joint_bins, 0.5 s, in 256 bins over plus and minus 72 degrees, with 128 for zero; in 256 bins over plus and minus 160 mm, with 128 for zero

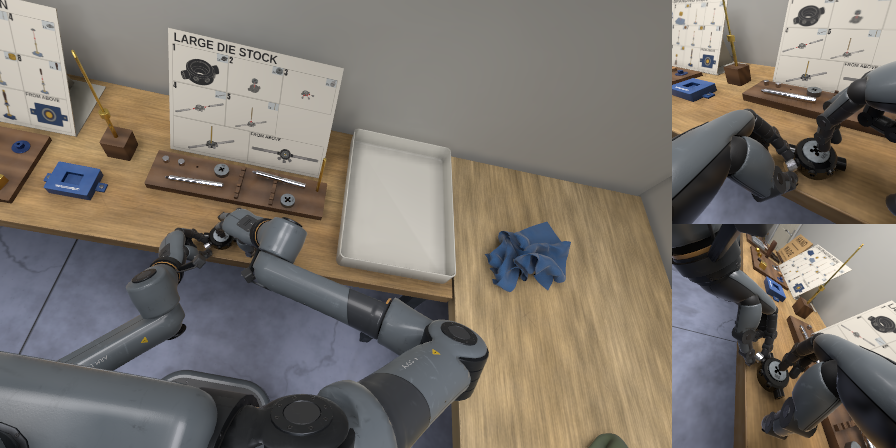R joints 36 56 -74 116 33 -32 23, 468 -33 56, 8 8 -99, 50 86 11, 61, tips 17 8 124, 27 85 125, 6 85 125, -13 40 67. L joints -15 13 -46 104 -45 -55 115, 452 45 21, 40 -43 -81, -73 -69 1, 5, tips 17 -31 124, 25 -61 125, 6 -44 74, -13 -40 66. Torso joints 747. Base. Camera 112 -178 882, 48 -8 -87, 15 -97 18

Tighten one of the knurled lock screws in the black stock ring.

128 128 128 128 128 128 128 161 128 128 128 128 128 128 128 128 128 128 128 128 128 128 128 128 128 128 128 0 130 114 122 127 141 121 128 128 124 128 128 125 128 128 128 128
